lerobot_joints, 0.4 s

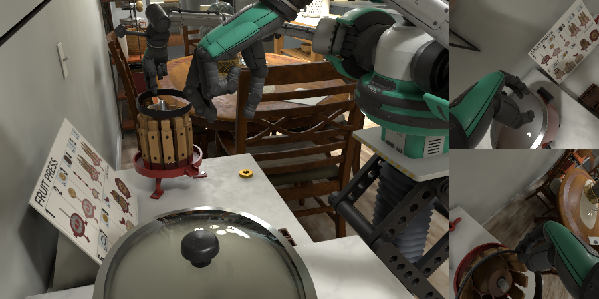R joints 106 41 -95 61 70 -100 96, 608 -369 279, -1 19 -98, 18 -97 -19, 0, tips 15 38 124, 24 50 125, 6 53 125, -10 43 56, -22 42 51. L joints 104 60 -65 87 86 -88 12, 537 312 428, -1 -1 -100, -96 27 0, 33, tips 15 -23 124, 23 -71 126, 6 -71 125, -10 -40 66, -22 -39 59. Torso joints 316. Base. Camera 649 781 591, -20 -89 -42, -97 23 -3
{"right_j1.pos": 105.6, "right_j2.pos": 41.1, "right_j3.pos": -95.2, "right_j4.pos": 61.3, "right_j5.pos": 70.2, "right_j6.pos": -99.7, "right_j7.pos": 96.2, "right_grip.pos": 0, "right_thumb_x.pos": 14.8, "right_thumb_y.pos": 38.4, "right_thumb_z.pos": 123.9, "right_index_x.pos": 23.8, "right_index_y.pos": 49.7, "right_index_z.pos": 125.2, "right_middle_x.pos": 6.2, "right_middle_y.pos": 52.6, "right_middle_z.pos": 124.9, "right_ring_x.pos": -10.0, "right_ring_y.pos": 42.9, "right_ring_z.pos": 56.0, "right_little_x.pos": -22.0, "right_little_y.pos": 42.1, "right_little_z.pos": 50.7, "left_j1.pos": 103.7, "left_j2.pos": 60.4, "left_j3.pos": -65.4, "left_j4.pos": 87.1, "left_j5.pos": 86.4, "left_j6.pos": -87.7, "left_j7.pos": 11.6, "left_grip.pos": 35, "left_thumb_x.pos": 15.1, "left_thumb_y.pos": -22.5, "left_thumb_z.pos": 124.3, "left_index_x.pos": 23.4, "left_index_y.pos": -70.9, "left_index_z.pos": 125.6, "left_middle_x.pos": 6.2, "left_middle_y.pos": -70.8, "left_middle_z.pos": 125.4, "left_ring_x.pos": -9.8, "left_ring_y.pos": -40.1, "left_ring_z.pos": 65.7, "left_little_x.pos": -21.7, "left_little_y.pos": -39.2, "left_little_z.pos": 59.2, "t1.pos": 315.6, "forward.pos": 0.0, "left.pos": 0.0, "turn_left.pos": 0.0}

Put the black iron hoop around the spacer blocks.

{"right_j1.pos": 104.1, "right_j2.pos": 41.6, "right_j3.pos": -95.0, "right_j4.pos": 62.4, "right_j5.pos": 69.5, "right_j6.pos": -99.7, "right_j7.pos": 101.1, "right_grip.pos": 0, "right_thumb_x.pos": 23.7, "right_thumb_y.pos": 80.8, "right_thumb_z.pos": 97.4, "right_index_x.pos": 17.8, "right_index_y.pos": 29.7, "right_index_z.pos": 113.8, "right_middle_x.pos": 4.3, "right_middle_y.pos": 32.5, "right_middle_z.pos": 112.3, "right_ring_x.pos": -10.1, "right_ring_y.pos": 42.7, "right_ring_z.pos": 55.9, "right_little_x.pos": -21.5, "right_little_y.pos": 41.6, "right_little_z.pos": 51.0, "left_j1.pos": 103.7, "left_j2.pos": 60.5, "left_j3.pos": -65.4, "left_j4.pos": 87.2, "left_j5.pos": 86.5, "left_j6.pos": -87.7, "left_j7.pos": 11.6, "left_grip.pos": 35, "left_thumb_x.pos": 15.2, "left_thumb_y.pos": -22.5, "left_thumb_z.pos": 124.3, "left_index_x.pos": 23.4, "left_index_y.pos": -70.9, "left_index_z.pos": 125.5, "left_middle_x.pos": 6.2, "left_middle_y.pos": -70.8, "left_middle_z.pos": 125.4, "left_ring_x.pos": -9.9, "left_ring_y.pos": -40.0, "left_ring_z.pos": 65.3, "left_little_x.pos": -21.5, "left_little_y.pos": -39.1, "left_little_z.pos": 59.3, "t1.pos": 315.7, "forward.pos": -0.1, "left.pos": -0.1, "turn_left.pos": 0.0}
